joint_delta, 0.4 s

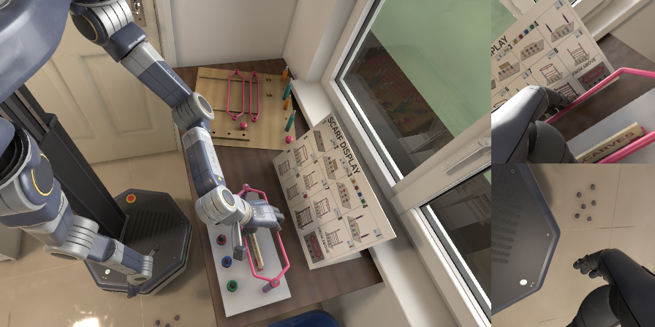R joints 72 1 -70 17 -13 -38 30, 66 -225 464, -81 12 -58, 50 -38 -78, 96, tips 15 -12 123, 21 106 124, 4 106 125, -13 107 122, -28 104 102. L joints -24 50 -52 61 -3 -91 86, 517 -126 897, 6 -2 -100, -94 -34 -5, 96, tips 16 11 123, 21 -105 125, 4 -103 126, -12 -104 122, -27 -98 106. Torso joints 636. Base. Camera 407 -376 1656, 6 52 -85, 99 8 12

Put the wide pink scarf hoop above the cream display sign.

R499500500500501500500500t500500500 L497495499488496513506489t499487503i500504501m500505501r500503501l500498499 B500500500
